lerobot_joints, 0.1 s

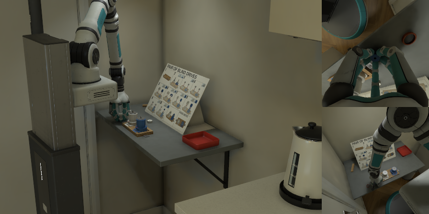R joints -41 44 123 -10 14 58, 365 252 22, 1 -5 -100, 99 -12 1, 22, tips 0 -18 147, 17 -6 146, 11 15 147, -11 16 147, -19 -6 147. Torso joints 787. Base. Camera -678 -1673 792, 53 79 -31, 83 -56 -1
{"j1.pos": -41.0, "j2.pos": 44.2, "j3.pos": 123.2, "j4.pos": -10.0, "j5.pos": 14.5, "j6.pos": 57.7, "grip.pos": 14, "thumb_x.pos": 0.0, "thumb_y.pos": -18.4, "thumb_z.pos": 146.7, "index_x.pos": 17.0, "index_y.pos": -5.6, "index_z.pos": 145.9, "middle_x.pos": 11.4, "middle_y.pos": 14.6, "middle_z.pos": 146.7, "ring_x.pos": -11.4, "ring_y.pos": 15.8, "ring_z.pos": 147.3, "little_x.pos": -18.7, "little_y.pos": -5.8, "little_z.pos": 146.9, "t1.pos": 787.1, "forward.pos": 0.0, "left.pos": 0.0, "turn_left.pos": 0.0}

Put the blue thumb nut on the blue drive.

{"j1.pos": -40.9, "j2.pos": 38.1, "j3.pos": 125.6, "j4.pos": -8.1, "j5.pos": 18.1, "j6.pos": 55.6, "grip.pos": 4, "thumb_x.pos": 0.0, "thumb_y.pos": -10.9, "thumb_z.pos": 142.6, "index_x.pos": 8.3, "index_y.pos": -2.6, "index_z.pos": 141.2, "middle_x.pos": 3.8, "middle_y.pos": 5.9, "middle_z.pos": 141.4, "ring_x.pos": -3.5, "ring_y.pos": 5.6, "ring_z.pos": 141.3, "little_x.pos": -6.2, "little_y.pos": -2.5, "little_z.pos": 140.9, "t1.pos": 787.3, "forward.pos": 0.1, "left.pos": 0.1, "turn_left.pos": 0.0}
